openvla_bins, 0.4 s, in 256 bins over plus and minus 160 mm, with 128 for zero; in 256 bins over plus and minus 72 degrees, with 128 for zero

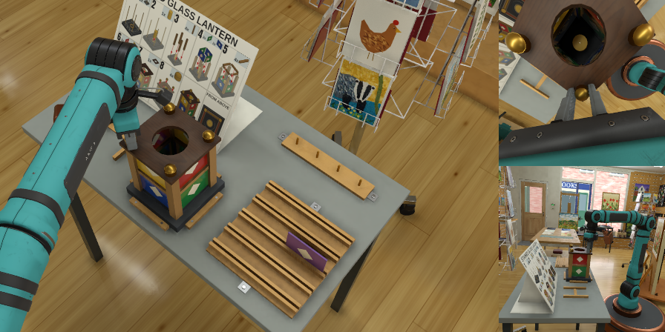R -253 -59 1189, -4 56 83, 26 80 -53, 25. Camera 1172, 4 -56 -83

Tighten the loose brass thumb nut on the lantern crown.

128 129 128 124 174 197 0
